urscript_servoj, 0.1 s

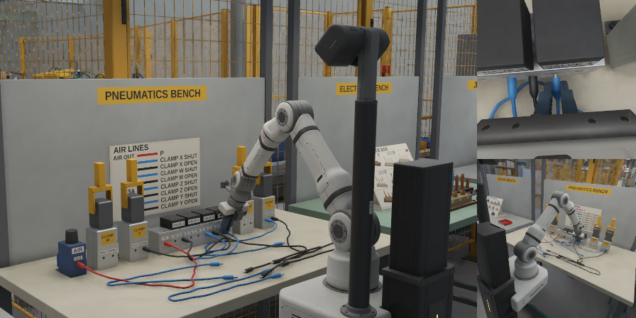R joints 9 38 99 16 16 -25, 710 -80 48, 47 1 -88, 3 -100 0, 12. Torso joints 479. Base. Camera -954 1321 633, 74 -65 -15, -66 -75 0
servoj([0.1490, 0.6661, 1.7300, 0.2865, 0.2809, -0.4368])
rq_move(226)
set_torso([0.479])
set_base([0.000, 0.000, 0.0000])

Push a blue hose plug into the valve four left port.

servoj([0.1458, 0.6865, 1.6959, 0.3086, 0.2695, -0.4541])
rq_move(255)
